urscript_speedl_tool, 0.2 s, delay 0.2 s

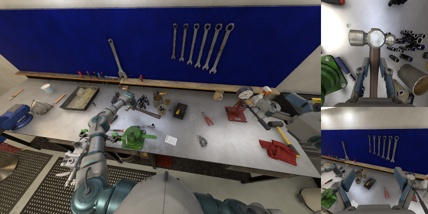R 358 258 242, -18 7 98, 98 -4 19, 96. L -281 804 661, -8 96 25, 43 -20 88, 28. Base. Head 8 50. Camera 948, -2 77 64, 100 3 0

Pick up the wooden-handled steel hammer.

speedl(in_tool([0.000, 0.000, 0.000, 0.00, 0.00, 0.00]), a=5) # right
rq_move(0) # right
speedl(in_tool([-0.104, -0.007, -0.206, -0.03, -0.54, -0.16]), a=5) # left
rq_move(255) # left
set_base([0.000, 0.000, 0.00])
set_head([0.00, 0.00])
